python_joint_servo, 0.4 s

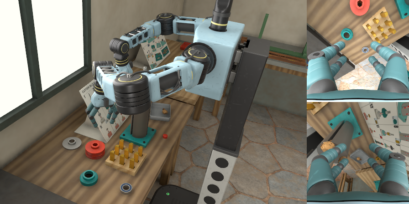R joints 84 11 -99 84 90 -90 100, 428 -18 271, -13 -16 -98, 89 -45 -5, 45, tips 19 -31 131, 19 30 131, -19 30 132, -19 -30 131. L joints 96 75 -111 125 -98 76 -80, 381 287 281, 0 0 -100, -64 -77 0, 50, tips 19 33 131, 19 -33 131, -19 -33 131, -19 33 131. Torso joints 811. Base. Camera -81 1073 954, 26 -80 -53, -92 -37 11
right.servo_j([1.467, 0.196, -1.727, 1.463, 1.568, -1.577, 1.739])
right.gripper.move(0.045)
right.move_thumb(0.019, -0.031, 0.131)
right.move_index(0.019, 0.030, 0.131)
right.move_middle(-0.019, 0.030, 0.132)
right.move_ring(-0.019, -0.030, 0.131)
left.servo_j([1.673, 1.312, -1.942, 2.175, -1.708, 1.328, -1.394])
left.gripper.move(0.050)
left.move_thumb(0.019, 0.033, 0.131)
left.move_index(0.019, -0.033, 0.131)
left.move_middle(-0.019, -0.033, 0.131)
left.move_ring(-0.019, 0.033, 0.131)
torso.move(0.811)
base.move(0.000, 0.000, 0.000)

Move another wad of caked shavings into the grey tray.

right.servo_j([1.475, 0.057, -1.749, 1.538, 1.584, -1.584, 2.015])
right.move_index(0.019, 0.031, 0.131)
right.move_middle(-0.019, 0.030, 0.131)
left.servo_j([1.676, 1.310, -1.940, 2.175, -1.704, 1.332, -1.393])
left.gripper.move(0.051)
left.move_thumb(0.019, 0.033, 0.130)
left.move_index(0.019, -0.034, 0.131)
left.move_middle(-0.019, -0.034, 0.131)
left.move_ring(-0.019, 0.033, 0.132)
torso.move(0.809)
